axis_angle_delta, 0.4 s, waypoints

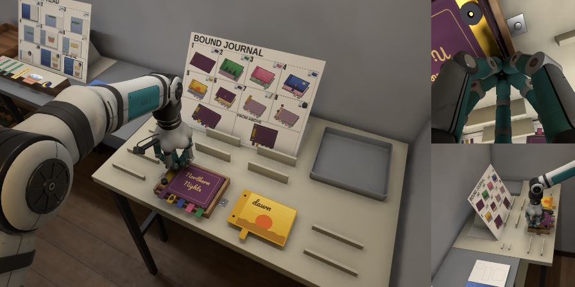R 593 402 51, 0 0 -100, 78 62 0, 12, tips 0 -15 146, 12 -6 145, 8 10 145, -8 12 146, -15 -3 146. Base. Camera 347 -121 703, 41 56 -72, 78 -62 -3

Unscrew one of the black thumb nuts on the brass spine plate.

position: 0.1 -0.1 -0.1; rotation: 0.00 0.00 1.00 48.3; gripper: 0.0; thumb: 0.0 0.4 -0.2; index: -0.7 0.2 -0.4; middle: -0.5 -0.5 -0.4; ring: 0.4 -0.7 -0.4; little: 0.8 0.2 -0.4
base: 0.0 0.0 0.0
